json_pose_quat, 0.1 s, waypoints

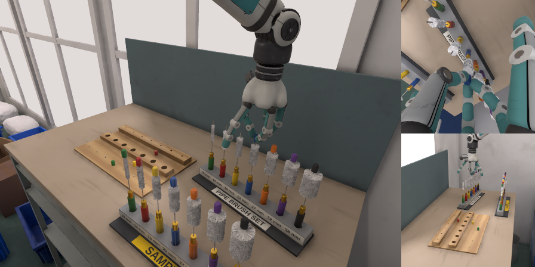R 718 -109 232, 1 4 -100, 20 -98 -3, 6, tips 0 -11 146, 98 -32 141, 5 9 145, -7 9 146, -91 -30 144. Base. Camera 288 -454 517, 52 71 -47, 81 -58 2
{"arm": {"position": [0.718, -0.109, 0.232], "rotation": [0.018, -0.995, -0.101, -0.006], "gripper": 0.006, "thumb": [0.000, -0.011, 0.146], "index": [0.098, -0.032, 0.141], "middle": [0.005, 0.009, 0.145], "ring": [-0.007, 0.009, 0.146], "little": [-0.091, -0.030, 0.144]}, "base": [0.000, 0.000, 0.000]}

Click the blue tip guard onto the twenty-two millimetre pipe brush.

{"arm": {"position": [0.718, -0.109, 0.216], "rotation": [0.000, -0.994, -0.105, -0.002], "gripper": 0.008, "thumb": [0.000, 0.012, 0.129], "index": [0.097, -0.032, 0.142], "middle": [-0.008, -0.010, 0.129], "ring": [0.007, -0.010, 0.130], "little": [-0.090, -0.030, 0.144]}}
